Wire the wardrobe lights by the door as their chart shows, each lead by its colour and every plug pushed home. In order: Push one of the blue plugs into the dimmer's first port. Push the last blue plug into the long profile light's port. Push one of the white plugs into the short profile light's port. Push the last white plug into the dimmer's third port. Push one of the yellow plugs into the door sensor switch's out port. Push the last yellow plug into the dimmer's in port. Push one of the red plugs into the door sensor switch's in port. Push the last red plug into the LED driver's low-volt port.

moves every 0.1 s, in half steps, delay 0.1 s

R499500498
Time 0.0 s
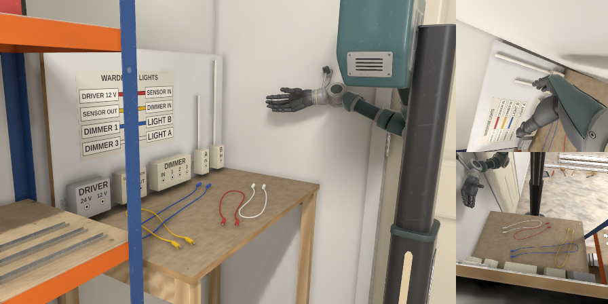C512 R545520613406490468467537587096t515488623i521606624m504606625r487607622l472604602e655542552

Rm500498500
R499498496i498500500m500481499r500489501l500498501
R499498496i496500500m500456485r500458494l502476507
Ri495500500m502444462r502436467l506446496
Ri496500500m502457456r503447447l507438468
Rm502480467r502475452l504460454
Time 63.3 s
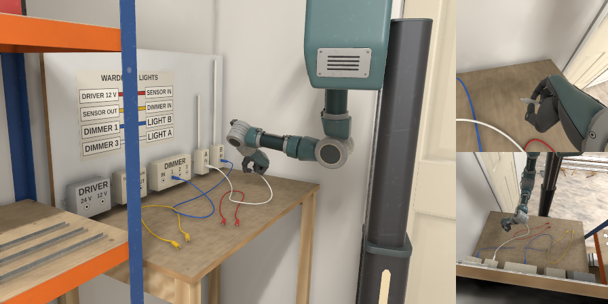C512 R517592598476589539591506542001t518535606i518557608m507545564r490542557l479541552e578552528

R374498489492448509500t500504498i501496498e470492554
R380504489490450507500t500505498r500500499e457496530
R387508490490454507500t500506497i501495497m500500499e449496518
R399510494492462506500i501494497l500501499e451492519
R417514500496470504500t501507496i501493496e455490523
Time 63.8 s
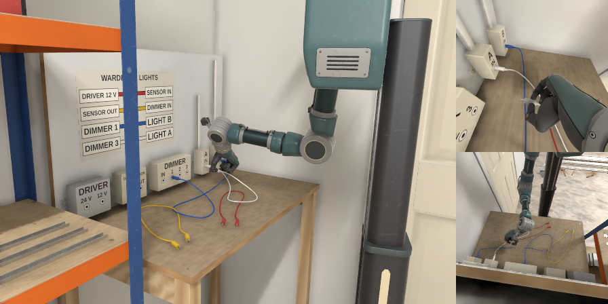C512 R486593596459589518566515574001t517535606i519557607m507545564r490543557l478541552e567550537

R436518505497480503500
R458520509497488503500t501508496
R477516506m500501499r500501499
R493508502t500506497i501494497
Rt500504499i500496499
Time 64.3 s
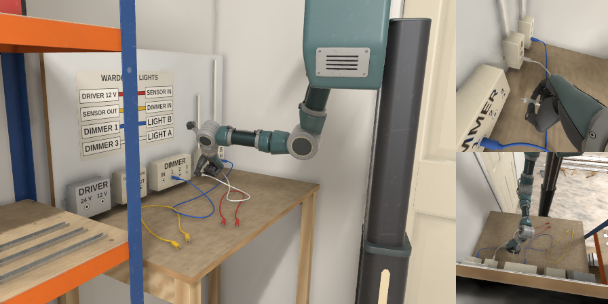C512 R476597597456589512558518580001t518535606i519557607m507545563r490543556l478542551e560549539

Rt500503499i500497499m500499501r500500501
Rr500499501l500499501
R493498502m500499502
R480498509500502500500i501496498r500499501
R472496515
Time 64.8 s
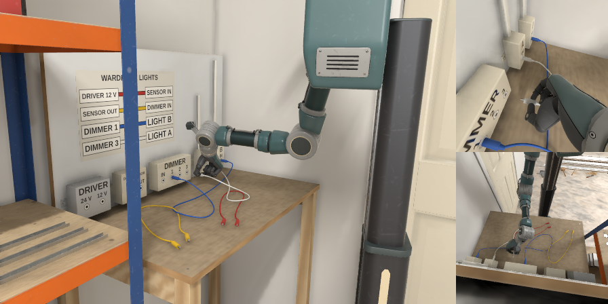C512 R474597598456589512558518580001t517535606i518557608m507544564r490542557l478541552e557548540

R473498513501502501500
R480498512
R485498507
R487496507
R490498504
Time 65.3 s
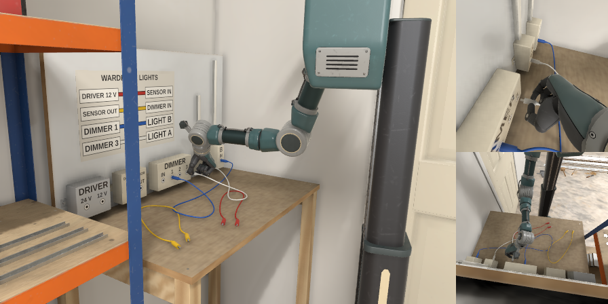C512 R468597602455589513559518579001t517535606i519557608m507544565r490542557l478541552e551546541

R492498503
R493498502500502500500
R493498502
Rt502504498
Rt502505498i501495498m500500499r500501499
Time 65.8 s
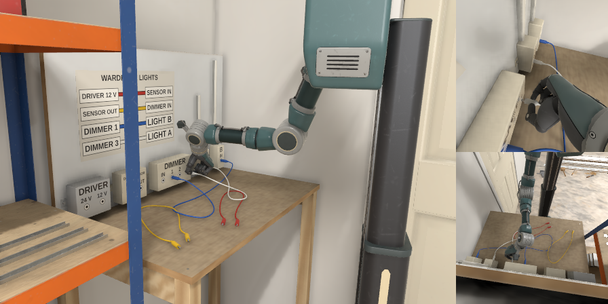C512 R467597603456589513559518579001t517535606i519557608m507544565r490542557l478541552e549546542

R499498499t502506497i501494497l501501500
Rt502507497l501501499
Rt503514493i502487493l501500500
R497498500t504523485i505480485m500500501r500499501
R494498500t505527480i506475480r499500500
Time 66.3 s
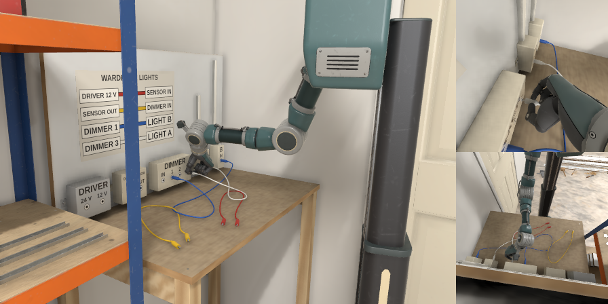C512 R466597603456589513559518579000t517536606i519557608m507544564r490542557l479541552e549546542

R492498500500502500500t505527480m500501500
R489498503500504500500m500501499r500501499
R485496507500504500500l500501499
R480496509501506501500m500500499
R479496510501506501500
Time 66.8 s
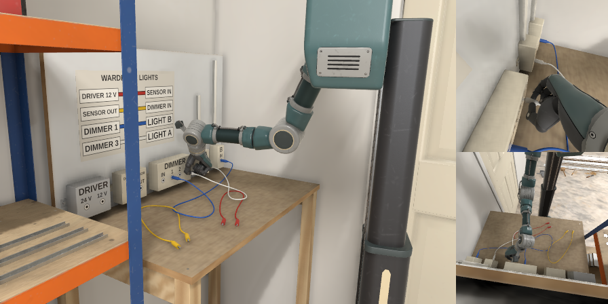C512 R465597603457589515562518577000t516537606i518557608m507545563r490543556l478542551e545544542

R480496509
hold
hold
hold
R494496500501498501500
R503496497501494501500
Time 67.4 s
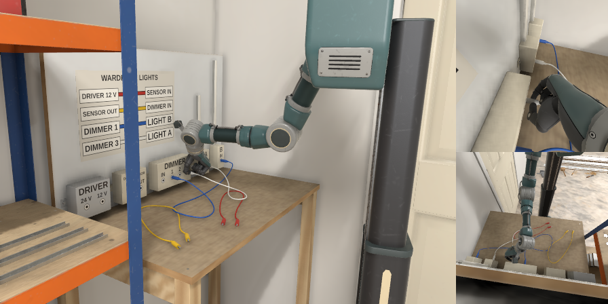C512 R464597604457589516563517576000t514538605i518558608m507545563r490543556l478542551e544544542

R504496496500494500500t507526480i507473478
hold
R501496496
hold
hold
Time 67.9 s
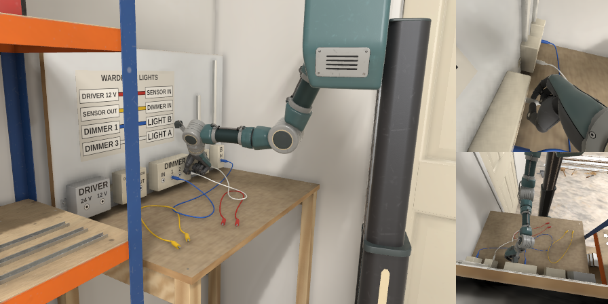C512 R464597604456589514561517578000t516538606i518557608m507545563r490543556l478542551e546545542

hold
R499498499t505523483i506476482
R497498500t502511494i502489494
Rt500499500i500500501
Rt500499500i500501500
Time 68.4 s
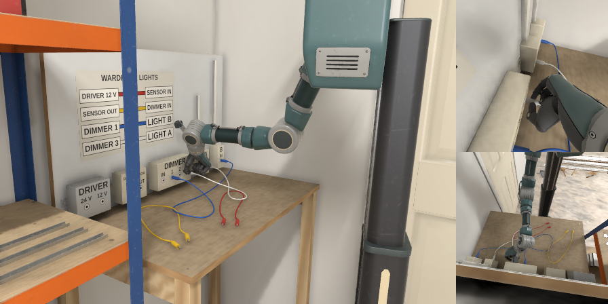C512 R464597604456589514561517577000t516537606i518558608m507545563r490543556l478542551e546545542

Rt500498500i500502500
R500496497t500498500i500502499
R508486491t500495500i499504499m500500501
R517474488t501493500i499507499m500499505r500500503l500499501e520506505
R529466481m500498507r500498506l501498505
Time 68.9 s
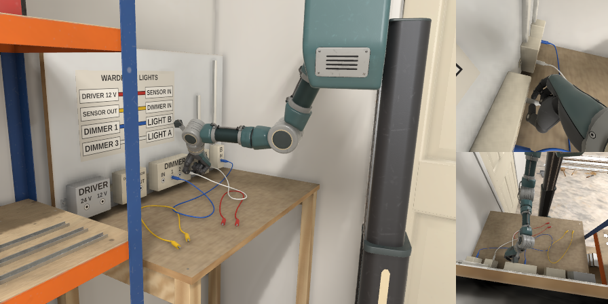C512 R465595603456589514561517578005t515533606i518562608m507545563r490543556l478542551e548545542

R538462478t502497501i500503500m500498508r500498504l500498504
R538466475m499500506r500498506l501498506
R534474477i500499500r500498503l500499504
R520486486m500501502r500499503l501499504
R508494494r500500502
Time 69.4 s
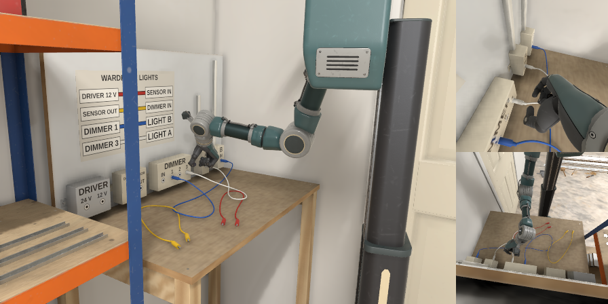C512 R473587598456589514561517578011t517528607i518566608m506544573r490540564l479539558e556548540

Rm500500501
hold
hold
hold
R503498480501488499500
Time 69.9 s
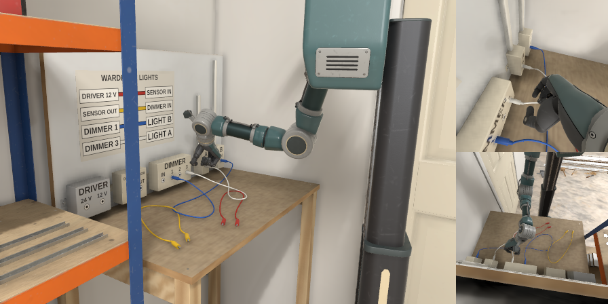C512 R473587598456589514561517578011t517528607i517566608m506544574r490540566l479539559e556548540

R502498460501474499500
R502498443503462500500
R502498432503454500500e559504505
R502498421504446501500e567500509
R502498415504440501500e568496513
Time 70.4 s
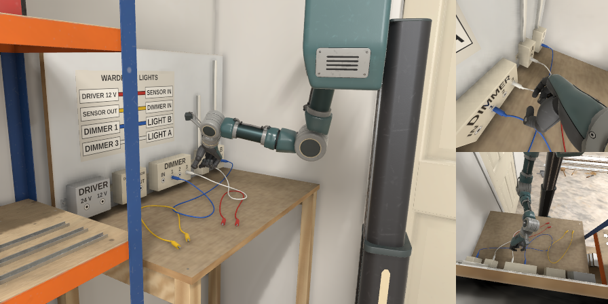C512 R473587583454589501531515594011t517528607i517566608m506544574r490540566l479539559e569549540

R501498409504436501500e565492516
R501498409504436501500e560486525
R501498409504436501500
R500498411504436501500
R499498410503438503500
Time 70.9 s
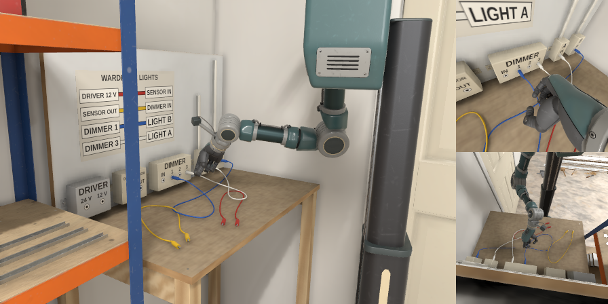C512 R474587557461589477469510595011t517528607i517566608m506544574r490540566l479539559e583546546

R499498410503438503500e525476543
R500500408503436503500e515474551
R500500411501436504500e505472552
R499500410501436504500e495474551
R499500410501438504500e482474550
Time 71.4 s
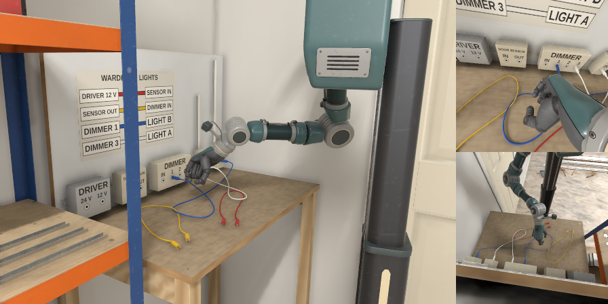C512 R474587536474589462426507567011t517528607i517566608m506544574r490540566l479539559e586540557

R497502408501438504500e470474549
R497504408500436506500
R496506410500436506500
R496506410500438506500
R496508412499440504500
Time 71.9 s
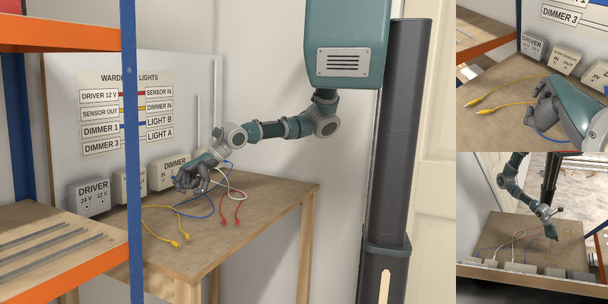C512 R474588512494589454402503517011t517528607i517566608m506544574r490540566l479539559e575535567

R497510419499444504500
R498514431499452504500
R498520442499460501500
R498528462499476501500
R498532482499488501500
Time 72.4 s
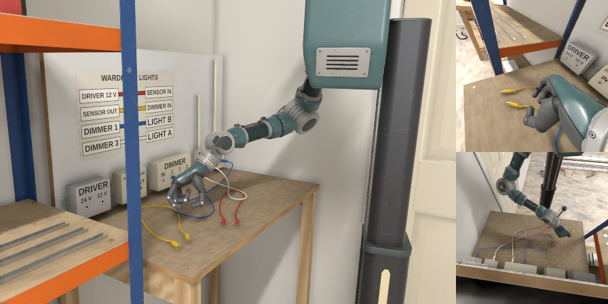C512 R474594495511588454403500478011t517528607i517566608m506544574r490540566l479539559e559533568

R501524493500496500500
hold
hold
hold
R504508482500502500500
R507518467500504500500
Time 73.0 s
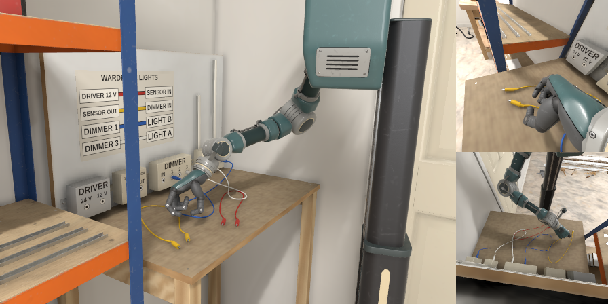C512 R474597494511588454403500477011t517528607i517566608m506544574r490540566l479539559e558534567

R509530459501506501500
R508536460501506501500
R507540467
R503536480
R501530493
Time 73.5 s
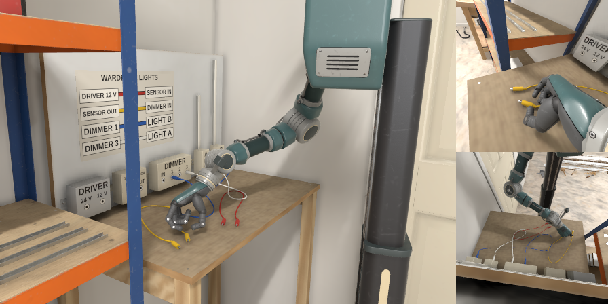C512 R475605486509588454402500480011t517528607i517566608m506544574r490540566l479539559e560540558

R501522499
R501512499
hold
Rt499500500
hold
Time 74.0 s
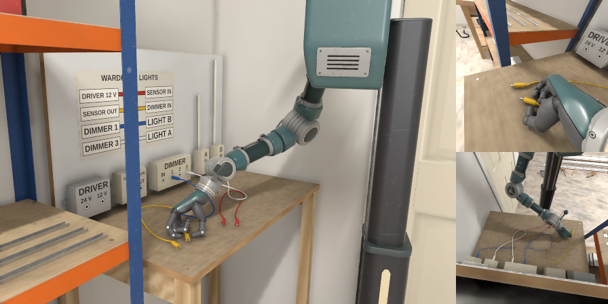C512 R475608486509588454402500480011t518528606i517565607m506544574r490540566l479539559e559541557

Rt499503500i500497500
Rt499505500i500495500
hold
Ri500495500
Ri500495500
hold
Rt500502500i501495500
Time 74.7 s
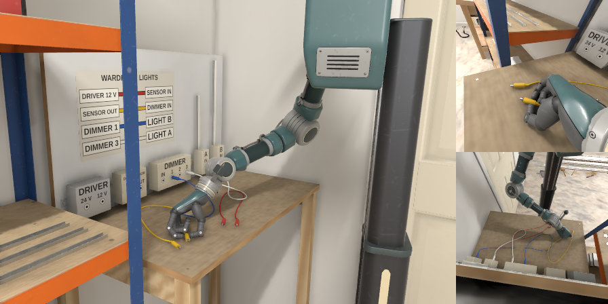C512 R475608486509588454402500480003t518533606i518559608m506544574r490540566l479539559e559541557

Rt500503500i501495500
Rt500499500i500500501
Rt499502499i500498499m500500499r500500499l500501499
Rt499504498i500497498m500500497r500500497l500500498
Rt500504499l501500497
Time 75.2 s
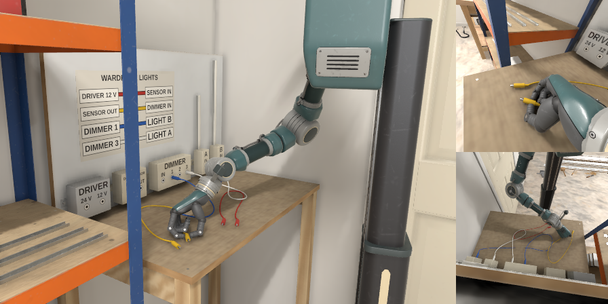C512 R475608486509588454402500480002t518533606i519557607m506544573r490540565l479539559e559541557

Rm500500497r500500497l501500497
Rm500500497r500500497
Rm500500497l500500498
R504500499t500504498i501496498m500500497r500500497l500500498
R503486497t500506497i501493497m500500497l500500498
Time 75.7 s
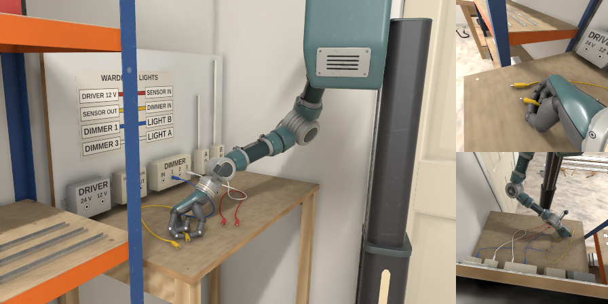C512 R475608486509588454402500480001t518534606i519556607m506544568r491540560l479539555e559541557

R501468499500502500500t500507497m500500497r500501497l500501498
R496446504500510500500t500505499i501495498m500500497l500501498
R493436516501522499500t500503499i501497499
R488444530501540499500m500501499r499501499l500501499
R482458541501554496500i501496498
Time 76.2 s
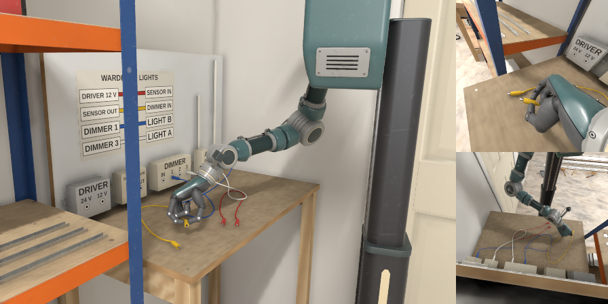C512 R473596489502588453400500496001t518534606i519556608m506544564r490541557l479540552e566542556

R480472550500564494500t501504498r499501499
R477480553500568494500t501505498i501494497m500500499r500501499l500501499
R477490553501568496500t501506497e534530422
R478494551501568496500t501507497i501493496m500500499r500501499e520528416
R478496551499568496500t501508496e509524411
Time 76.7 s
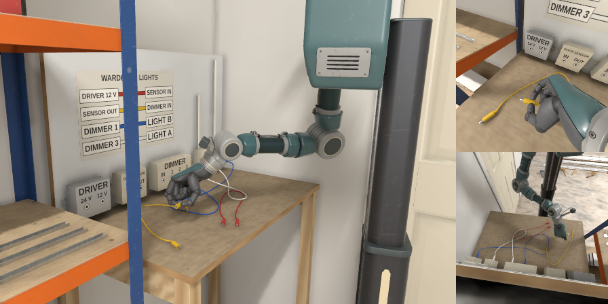C512 R466591505478589459418506557001t518534606i519556608m506545563r490543556l478542551e576550538

R478498551499568496500e492518425
R477500550499568496500i501492496e471510461
R475500548499568496500e453504491
R475500548496568496500e442498505
R474500550496568496500t501508497i501493496e434496511
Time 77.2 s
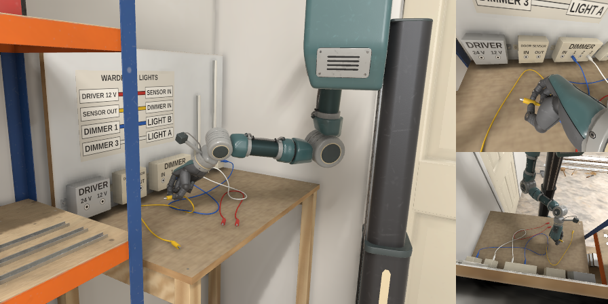C512 R460591518462589474460510591001t518535606i519556608m506545563r490543556l478542551e569552529

R474502547497568497500t501508496i501492496e427492515
R474502547496568499500e421488518
R472502549496568499500e418482518
R471504553496566499500e419482503
R471504550494562500500e426484481
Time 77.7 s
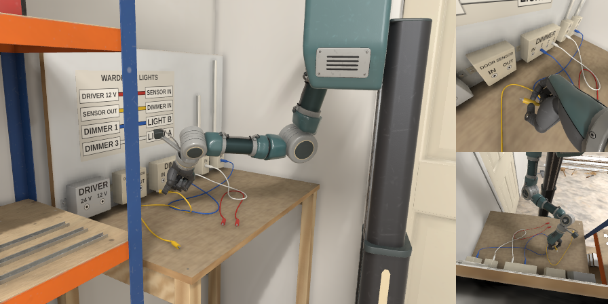C512 R452592532455589496519514597001t518535606i519556608m506545563r490543556l478542551e549549532

R472506546494558500500t501507497i501493496e432484470
R474508539497550500500i501494497e436482471
R475512534497540500500t500504498i500496498
R476516527499526501500r500500501l500500501
R479518519499514501500m500500501
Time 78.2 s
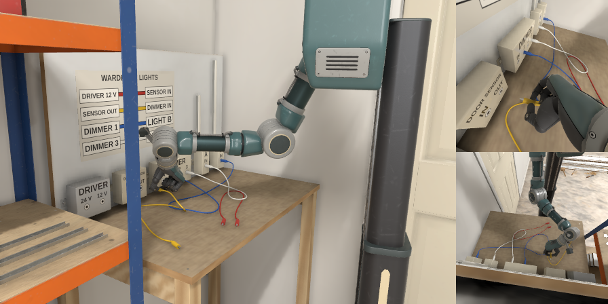C512 R444596544456589512557517580001t518534606i519556608m506545563r490543556l478542551e534544526

R489512509
R496504501
hold
hold
R490498504501498499500
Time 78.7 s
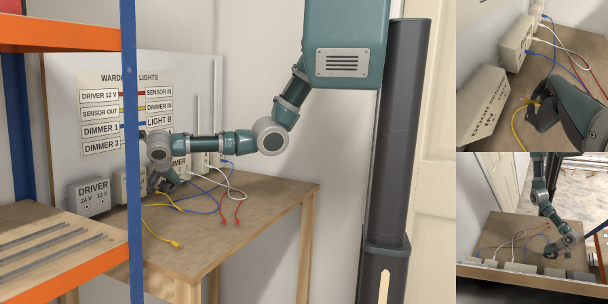C512 R443597545456589512558518580001t518534606i519556608m506545564r490543557l478542552e532543526

R478498512501496499500
R473498516500496500500
R476498513
R483498509
R486496506
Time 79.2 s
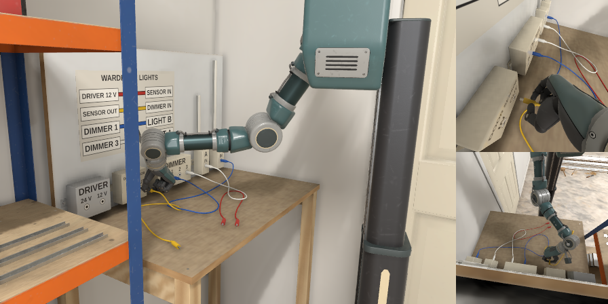C512 R437597549456589512556517581001t518534606i519556608m506545564r490543557l478542552e526540527

R490498504
R490498504
R492500503
R493498502500502500500
hold
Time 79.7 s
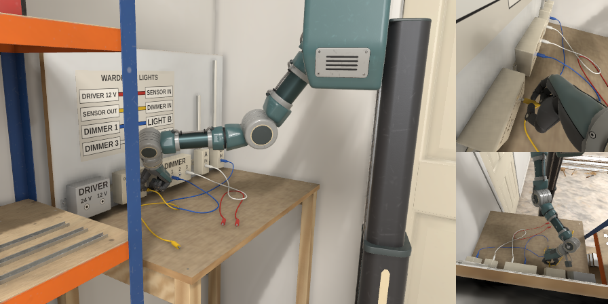C512 R435597550456589512557517581001t517535606i518556608m506545564r490543557l478542552e523538527

Rt501505498i501495497m500500501
Ri501494496m500500499
Rt502506498r500500499
Rt502509496i502491495
R497498500t503518490i504484489m500500501r500500501
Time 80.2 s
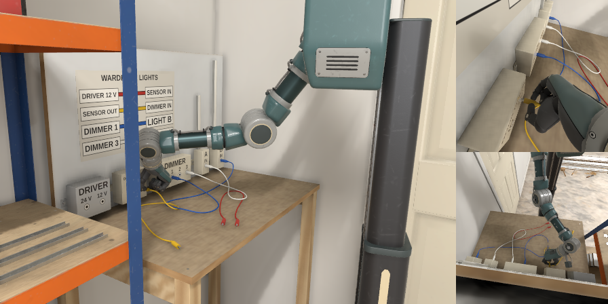C512 R435597550456589512557517580001t518535606i519556608m506545563r490543557l478542552e523538527

Rt505526482i506476481r500500501
R493498502501502501500t505528480i506475479r499500500
R492498503501506501500m500500499r500500499l501500499
R486496506500508500500
R483496509500508500500r500501499
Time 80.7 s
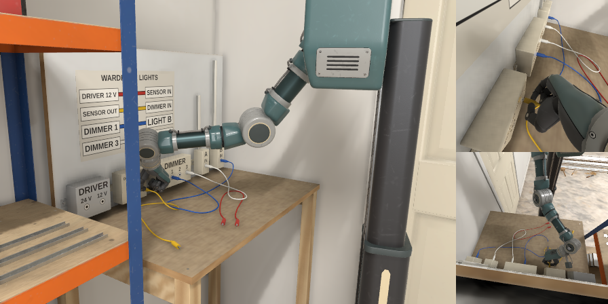C512 R433597550457589514560517578000t518536606i518556608m506545563r490542557l478542551e521536526

R479496510500508500500
R480498509501508501500e468472505
R482496510501506501500
hold
hold
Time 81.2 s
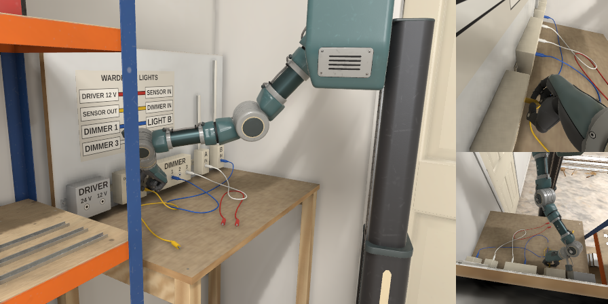C512 R432597551458589516564517575000t515537605i518557608m506545563r490543556l478542551e516533526

R483496512
R480496512
hold
R480496512t507525482
hold
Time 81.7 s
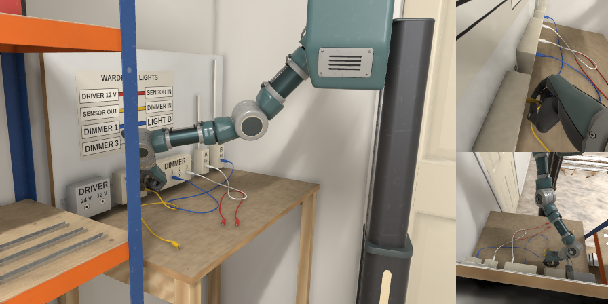C512 R432597551458589516564517575000t514538604i518558608m506545563r490543556l478542551e515532526

hold
R496498504500494500500e509506514
R507496498500490500500t508518489i505479485m500500502r500499501l500499501e526518519
R508496497500492500500t506504499i502493495m500499507r500499503l500499503
R506496497500496500500t504495501i500505499m500499509r500498508l501497506
